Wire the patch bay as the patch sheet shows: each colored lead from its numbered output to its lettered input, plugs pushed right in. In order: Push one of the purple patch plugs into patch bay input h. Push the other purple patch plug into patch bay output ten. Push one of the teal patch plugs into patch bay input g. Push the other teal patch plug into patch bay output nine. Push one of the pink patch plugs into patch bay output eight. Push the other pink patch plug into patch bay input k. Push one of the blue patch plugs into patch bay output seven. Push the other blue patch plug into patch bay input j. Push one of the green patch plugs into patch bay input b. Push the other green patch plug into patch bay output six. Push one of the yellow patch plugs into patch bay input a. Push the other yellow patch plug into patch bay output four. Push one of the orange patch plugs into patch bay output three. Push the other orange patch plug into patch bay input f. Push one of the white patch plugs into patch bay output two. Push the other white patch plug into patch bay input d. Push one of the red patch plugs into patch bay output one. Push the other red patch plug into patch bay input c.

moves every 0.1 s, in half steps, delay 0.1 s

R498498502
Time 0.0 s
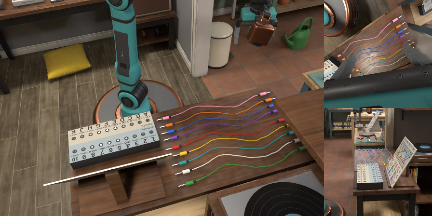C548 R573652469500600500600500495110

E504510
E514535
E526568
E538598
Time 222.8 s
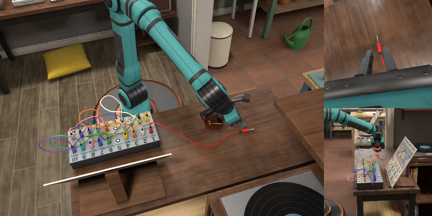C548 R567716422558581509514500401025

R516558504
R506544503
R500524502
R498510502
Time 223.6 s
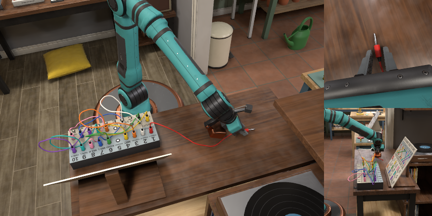C548 R570727422558581509514500401025

hold
R498496502
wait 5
R498496500
hold
hold
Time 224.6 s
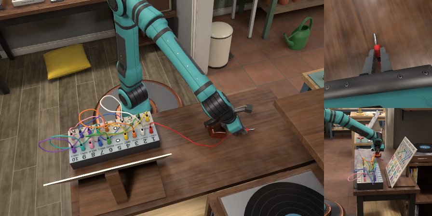C548 R570727422558581509514500401012

R500496502
hold
R500492502
R498466502498494502500
R496436501497488506500
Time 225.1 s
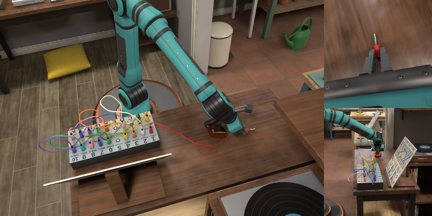C548 R570727422558581509515500401012

R481406503496478512500
R465394504495470519500
R440398506492460527500
R418414505489454534500
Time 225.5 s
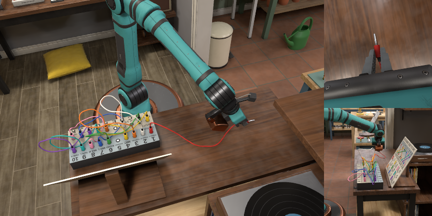C548 R566711422550586514528499404012

R401434505483452539500
R396450506479452539500
R393456508476450537500
R393458507474450536500
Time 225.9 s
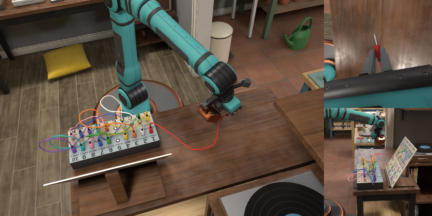C548 R549700423525596515555499417012

R389462507471450533500
R389464508469450531500
R385470508466450529500
R383474509465450527500
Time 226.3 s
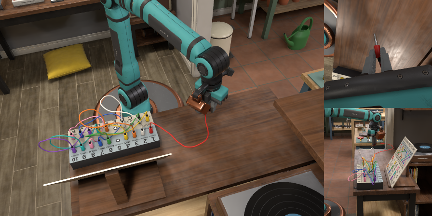C548 R530693424503600502578499438012

R379482507462450523500
R375488507462450519500
R373494507461448516500
R371496509460448513500
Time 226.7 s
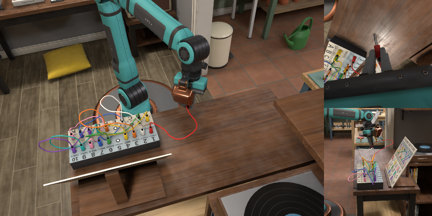C548 R506690425493597476595499468012

R370498509459448509500
R372498508460448506500
R384500508462454502500
R396500506466458501500
